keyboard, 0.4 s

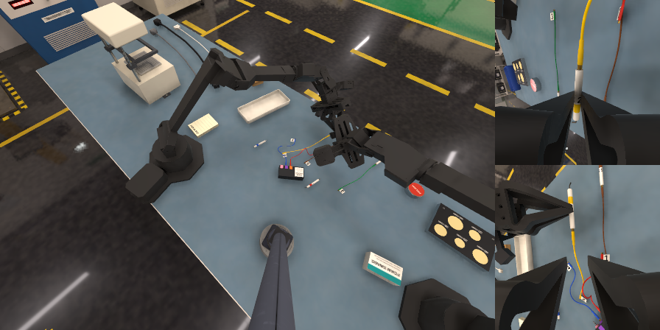R 281 516 370, -3 78 62, 40 58 -71, 20. L 324 553 447, 46 70 -55, -34 71 62, 5. Camera 649, 0 88 47, 100 0 0

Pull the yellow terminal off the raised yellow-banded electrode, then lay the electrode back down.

L> d3 r8 s19 k6 e1 l4 x4
